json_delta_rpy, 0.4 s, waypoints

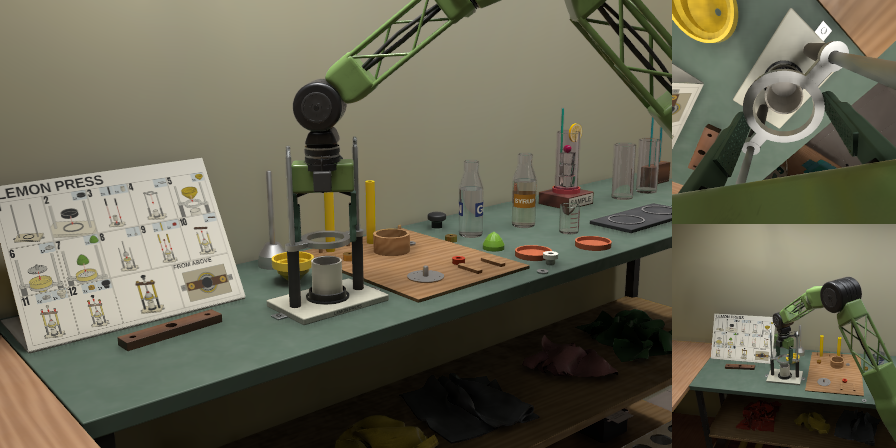R 895 -44 133, 0 0 -100, -100 -5 0, 90. Base. Camera 760 1393 536, 8 -96 -25, -100 -7 -3

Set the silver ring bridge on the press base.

{"arm": {"rotation": {"roll": 0.1, "pitch": 0.0, "yaw": 0.0}, "grip": 1.00}, "base": {"forward": -0.1, "left": 0.0, "turn_left": 0.0}}
